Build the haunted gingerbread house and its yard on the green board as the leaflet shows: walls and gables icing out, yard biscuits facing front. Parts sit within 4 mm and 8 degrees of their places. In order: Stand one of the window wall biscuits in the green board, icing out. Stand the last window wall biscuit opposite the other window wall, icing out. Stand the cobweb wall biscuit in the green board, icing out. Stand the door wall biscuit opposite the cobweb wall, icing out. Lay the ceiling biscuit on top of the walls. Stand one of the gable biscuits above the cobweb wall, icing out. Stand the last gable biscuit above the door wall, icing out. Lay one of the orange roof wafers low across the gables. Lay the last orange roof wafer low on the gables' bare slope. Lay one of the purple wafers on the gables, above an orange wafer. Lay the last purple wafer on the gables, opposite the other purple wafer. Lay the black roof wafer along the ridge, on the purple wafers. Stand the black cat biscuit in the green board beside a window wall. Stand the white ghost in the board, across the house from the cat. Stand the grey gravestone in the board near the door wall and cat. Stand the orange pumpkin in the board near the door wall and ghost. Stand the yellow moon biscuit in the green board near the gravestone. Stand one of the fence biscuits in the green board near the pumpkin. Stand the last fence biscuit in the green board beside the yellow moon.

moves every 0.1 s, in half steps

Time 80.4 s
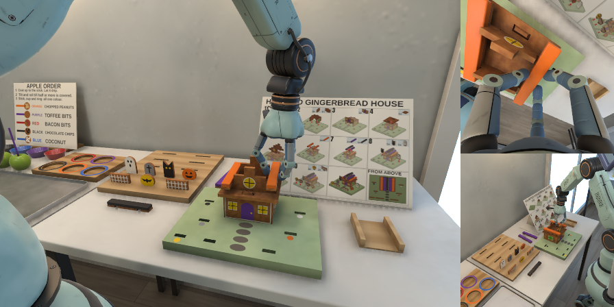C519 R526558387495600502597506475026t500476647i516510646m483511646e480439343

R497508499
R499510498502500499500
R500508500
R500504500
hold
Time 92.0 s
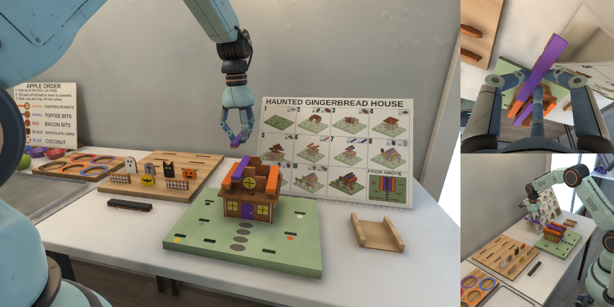C519 R506548430506600499596494474026t500478647i517511646m483511646e467447361

R450464415501500506500
R450484400501500506500
R463494396501498506500
R504498400500498509500
R549500408500500511500
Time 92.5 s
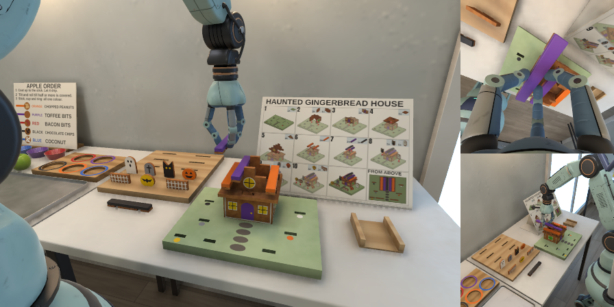C519 R498543402500600501597501474026t500478647i517511646m483511646e461430344

R581500421501500508500
R595502432501500506500
R585514445501500506500
R570528456500500504500
R541536473
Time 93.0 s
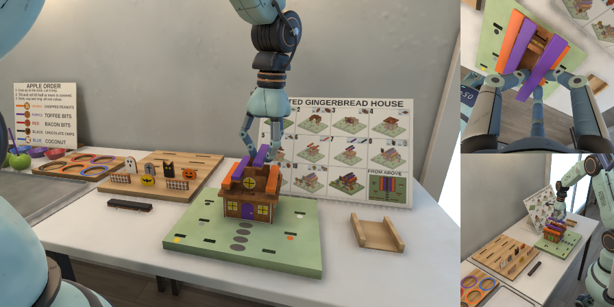C519 R520547386494600502596507475026t500478647i517511646m483511646e472431338

R513540490500498500500
R502526499t500506498i498496499m502496499
R500508500
hold
hold
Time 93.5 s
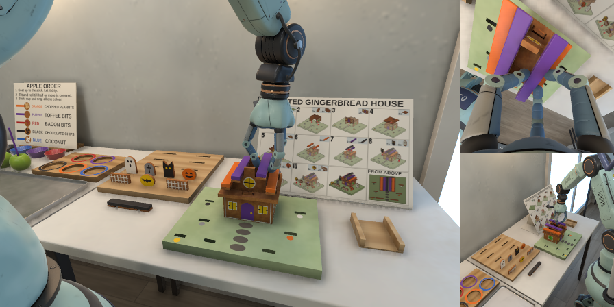C519 R520552385494600502597507475026t500478647i518511646m483511646e474434340

R496502502
R494504501502502499500
R494504501
R496502500
R498506501
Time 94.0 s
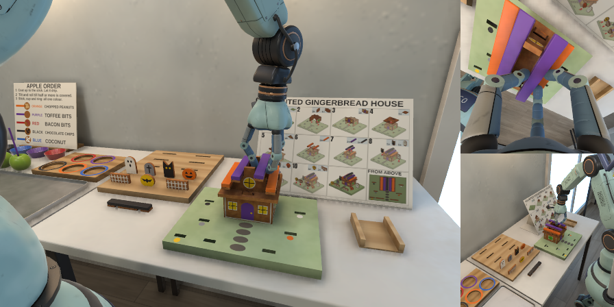C519 R519553386494600503597506475026t500478647i518511646m483511646e474433340

R500508500
R500510500
R500508500
R500506500
hold
